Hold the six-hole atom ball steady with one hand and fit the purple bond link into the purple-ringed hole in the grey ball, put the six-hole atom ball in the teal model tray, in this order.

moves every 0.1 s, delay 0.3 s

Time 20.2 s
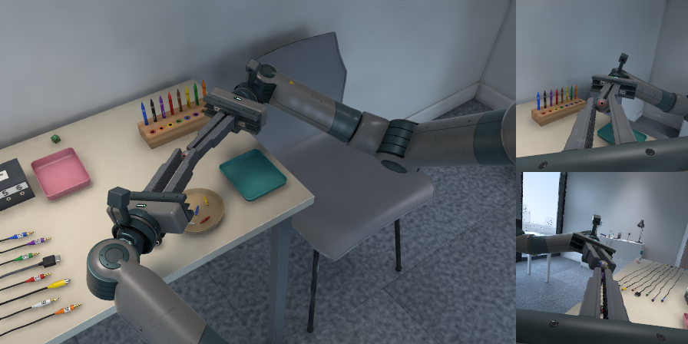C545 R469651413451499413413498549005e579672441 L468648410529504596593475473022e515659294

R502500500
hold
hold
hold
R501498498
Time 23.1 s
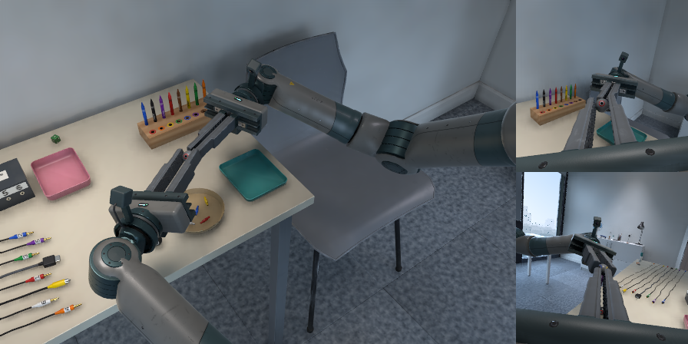C545 R469651412452498413413498548005e579672441 L468649411529505596593475473022e516659295

hold
R501499499
hold
L499498492
L495497480
R503500501501501499500 L493496465497500503500
R507504504503504496500 L494495453492500506500
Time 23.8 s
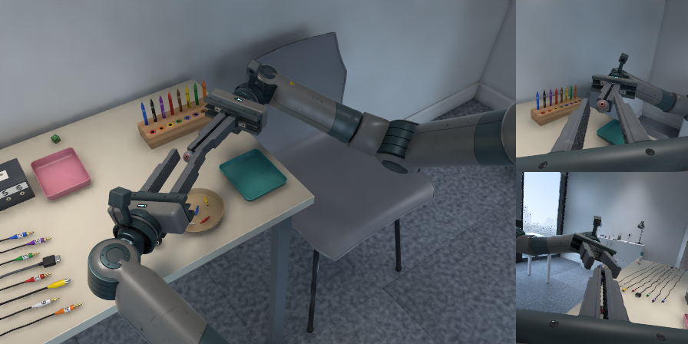C545 R469651413452498413413498548005e579672441 L468649411529504596593475473042e516659295

R513508510506507493500 L498493451487500510500
R518512514508510491500 L503493456484500513500
R522515518510512489500 L507492462483501515500
R523517519511513489500 L508493466482501515500
R524517520511513488500 L508493467481501515500
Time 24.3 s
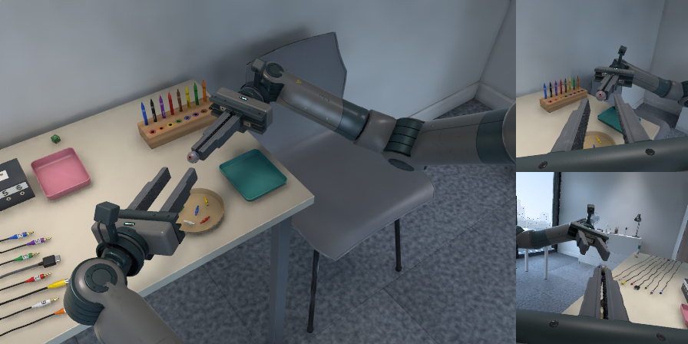C545 R472653415447505415415500553005e583672443 L466648395528516595595479476042e513662284

R524517519511513488500 L507493467481500514500
R524517520511513488500 L506493470483500513500
R524517520511513488500e538482518 L506495475486500511500
R525518520511513488500 L504496482491501508500
R525518520511513488500 L503497490495501504500
